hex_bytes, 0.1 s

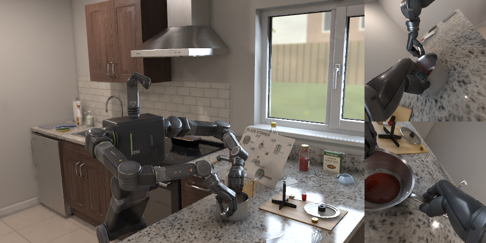R 176 669 1367, 0 100 0, 96 0 -28, 5, tips 15 34 125, 21 54 126, 4 54 126, -12 54 122, -28 56 110. L 224 665 1563, -10 94 -33, 26 34 90, 0, tips 15 -40 124, 17 -52 126, 4 -51 125, -12 -57 121, -28 -63 109. Base. Camera 744, 0 19 98, 100 3 0

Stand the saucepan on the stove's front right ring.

800800800800800800FFF80C89C7CE7F37A07E48007DF7F48007E98018028267F6800800800800800800FF38008008007FF8077F2800800800800800800800800800800800800
